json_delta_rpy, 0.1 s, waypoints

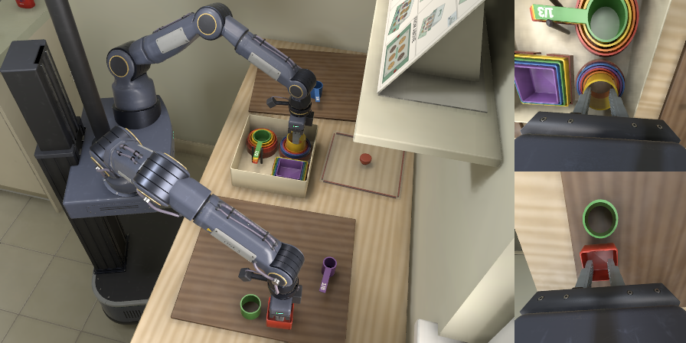R 457 -602 50, 0 0 -100, 23 97 0, 26. L 583 -39 70, 0 0 -100, 32 95 0, 33. Base. Camera 350 -1082 1143, 6 65 -76, 100 -10 0

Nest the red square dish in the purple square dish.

{"right": {"position": {"x": 0.2, "y": -0.2, "z": -3.5}, "rotation": {"roll": -0.1, "pitch": 0.3, "yaw": 0.5}, "grip": 0.38}, "left": {"position": {"x": 0.2, "y": 0.1, "z": -17.9}, "rotation": {"roll": 0.0, "pitch": -0.1, "yaw": 0.0}, "grip": 0.33}, "base": {"forward": 0.1, "left": -0.4, "turn_left": 0.0}}
